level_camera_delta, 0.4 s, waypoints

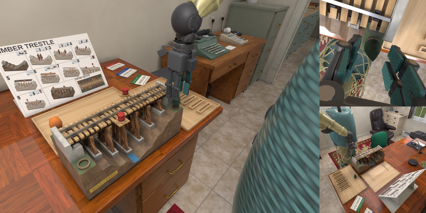R 78 324 553, 0 100 1, 69 0 72, 46. Base. Camera 525, 3 58 81, 100 -4 0

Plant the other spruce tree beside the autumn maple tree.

R487456531500500500500 B500500500
